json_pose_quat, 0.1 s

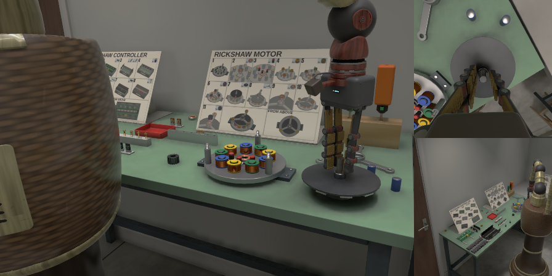R -12 -637 76, -1 0 -100, -95 -32 1, 27. Base. Camera -624 -291 361, 94 -10 -32, -13 -99 -5
{"arm": {"position": [-0.012, -0.637, 0.076], "rotation": [0.003, 0.813, -0.582, -0.001], "gripper": 0.027}, "base": [0.000, 0.000, 0.000]}

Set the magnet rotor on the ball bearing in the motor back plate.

{"arm": {"position": [-0.012, -0.636, 0.076], "gripper": 0.007}}
